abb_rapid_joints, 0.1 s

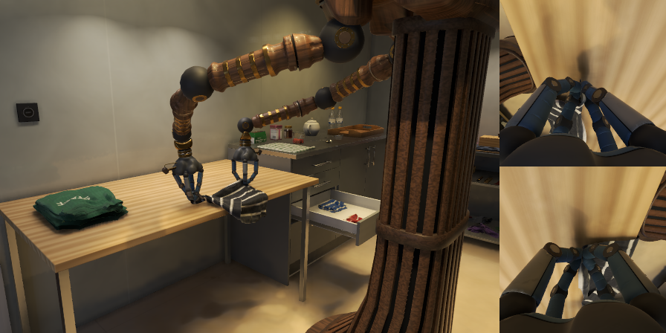R joints 18 66 -97 62 78 -72 -89, 753 -35 848, -7 9 -99, -70 70 11, 1, tips 0 -11 175, 11 0 174, 2 9 174, -10 -2 174. L joints 39 77 -115 68 -87 63 74, 752 298 848, -7 -9 -99, 70 70 -11, 0, tips 0 6 182, 12 -3 175, 5 -12 183, -9 -3 181. Torso joints 470. Base. Camera -468 1186 1319, 68 -70 -22, -72 -70 0
T_ROB_R: MoveAbsJ [18.1,66.3,-97.3,62.2,78.4,-71.9,-88.8], vmax, fine, tool0;
T_ROB_R: g_MoveTo 0.6;
T_ROB_R: Set_thumb [0.0,-10.9,174.7];
T_ROB_R: Set_index [11.3,0.0,174.1];
T_ROB_R: Set_middle [1.7,9.3,173.8];
T_ROB_R: Set_ring [-10.2,-1.8,173.6];
T_ROB_L: MoveAbsJ [38.9,76.7,-115.2,67.6,-86.5,62.6,74.4], vmax, fine, tool0;
T_ROB_L: g_MoveTo 0.0;
T_ROB_L: Set_thumb [0.0,6.5,181.9];
T_ROB_L: Set_index [12.5,-2.8,174.8];
T_ROB_L: Set_middle [4.7,-11.5,183.4];
T_ROB_L: Set_ring [-8.7,-2.8,180.9];
Set_torso [470.1];
Set_base [0.0,0.0,0.0];

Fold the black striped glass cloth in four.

T_ROB_R: MoveAbsJ [18.0,66.3,-97.2,62.1,78.5,-72.0,-88.8], vmax, fine, tool0;
T_ROB_R: g_MoveTo 0.0;
T_ROB_R: Set_thumb [0.0,11.0,158.2];
T_ROB_R: Set_index [-21.4,-0.2,147.6];
T_ROB_R: Set_middle [0.4,-24.1,146.0];
T_ROB_R: Set_ring [21.5,-0.1,146.7];
T_ROB_L: MoveAbsJ [38.8,76.8,-115.1,67.5,-86.5,62.7,74.4], vmax, fine, tool0;
T_ROB_L: Set_thumb [0.0,-32.6,153.8];
T_ROB_L: Set_index [-22.9,0.1,145.9];
T_ROB_L: Set_middle [-0.1,43.2,137.2];
T_ROB_L: Set_ring [39.3,-0.2,137.5];
Set_base [26.6,0.0,-0.1];
